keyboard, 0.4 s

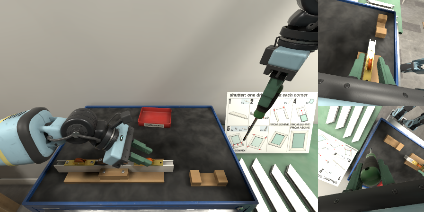R 265 199 287, 1 100 -1, -73 0 -69, 33. L -36 391 251, 75 66 1, -1 3 -100, 30. Base. Head 0 38. Camera 480, 0 61 79, 100 0 0

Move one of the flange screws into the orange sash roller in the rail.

R> x31 L> a17 r16 w1 j12 x4
